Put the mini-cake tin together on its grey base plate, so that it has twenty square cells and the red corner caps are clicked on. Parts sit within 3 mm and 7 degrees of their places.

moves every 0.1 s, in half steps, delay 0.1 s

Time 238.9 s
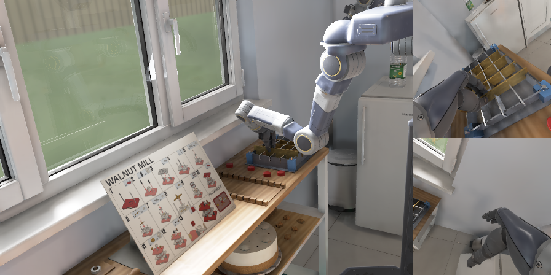C520 R646578716500600500435500576096t515488623i521606624m504606625r487607622l472604602e721575677 L552668651507600502439506421000t516460624i524446625m506447626r490457556l478458551e578633575

hold
hold
hold
L499506497t500489496i499503499
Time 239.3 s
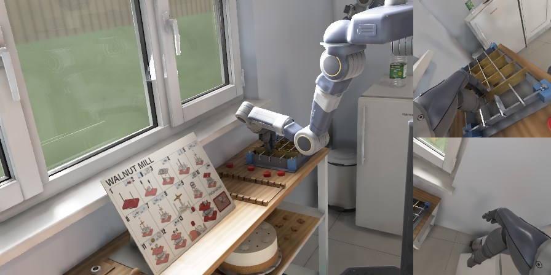C520 R646578716500600500435500576096t515488623i521606624m504606625r487607622l472604602e721575677 L552669651507600502439506421000t516460624i524446625m506447626r490457556l478458551e578633575

L499512497
L499514497
L501512498
L501508498
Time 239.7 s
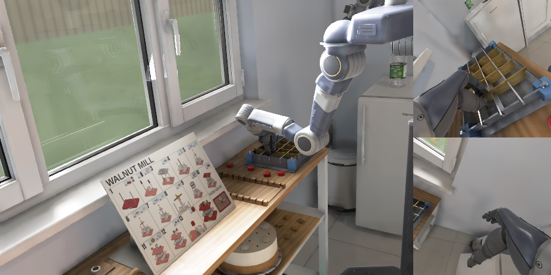C520 R646578716500600500435500576096t515488623i521606624m504606625r487607622l472604602e721575677 L552672651507600502439506421000t515460624i524446625m506447626r490457556l478458551e578633574

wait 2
Lt500492497m500504498
Lt500497500i500501500m500501500
Lt500501500i500499500m500499500
Lt500502500i500498500m500498500
Lt500503500i500496500m500497500
Lt500503500m500497500
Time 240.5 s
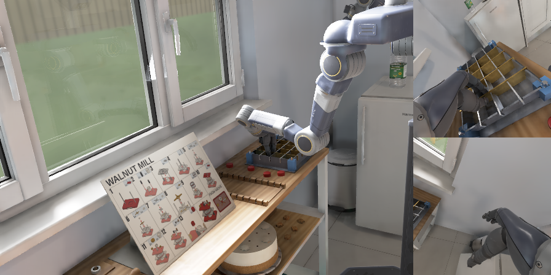C520 R646578716500600500435500576096t515488623i521606624m504606625r487607622l472604602e721575677 L552673651507600502439506421002t515461625i524444625m507445626r490457556l478458551e578633574

Lt500502500i500499500m500497500
Lr500501502l500501501
Lr500502506l501502505
Lr500502504l500502504
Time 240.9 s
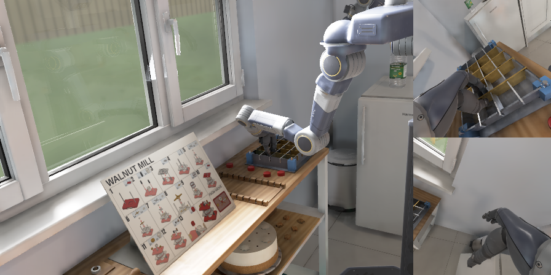C520 R646578716500600500435500576096t515488623i521606624m504606625r487607622l472604602e721575677 L552673651507600502439506421007t515464625i524442625m507442626r490457556l478458551e578633574

Lm500500499r500502507l501502504
Ll500501505
Lr500501505
L499496497r500500502
